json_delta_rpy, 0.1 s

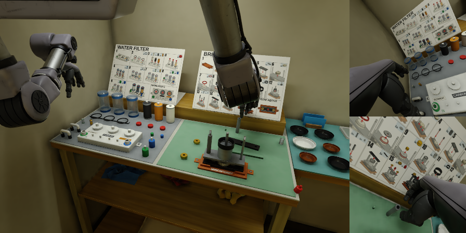R 502 -499 108, 0 0 -100, 89 -45 0, 25, tips 15 27 125, 22 67 125, 5 67 125, -11 40 66, -27 38 59. L 436 224 236, 0 0 -100, -100 0 0, 96, tips 15 12 123, 26 -105 124, 5 -106 125, -16 -106 122, -40 -102 103. Base. Camera -415 -207 569, 88 2 -47, 3 -100 1

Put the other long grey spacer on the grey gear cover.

{"right": {"position": {"x": 0.0, "y": -0.3, "z": -0.2}, "rotation": {"roll": 0.3, "pitch": 0.1, "yaw": -0.1}}}
